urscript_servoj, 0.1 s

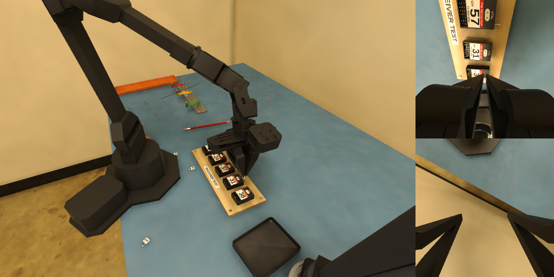R joints 0 -23 118 1 84 2, 299 -467 199, 2 2 -100, 4 100 2, 66. L joints 61 -10 134 19 51 -75, 149 204 67, -17 -21 -96, 82 -57 -2, 4. Camera -192 62 452, 65 46 -61, 54 -84 -5
servoj([-0.0087, -0.4094, 2.0614, 0.0229, 1.4674, 0.0281]) # right
rq_move(0) # right
servoj([1.0627, -0.1690, 2.3441, 0.3338, 0.8891, -1.3141]) # left
rq_move(241) # left

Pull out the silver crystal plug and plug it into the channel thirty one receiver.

servoj([1.0040, -0.1825, 2.3684, 0.3353, 0.9030, -1.3847]) # left
rq_move(255) # left
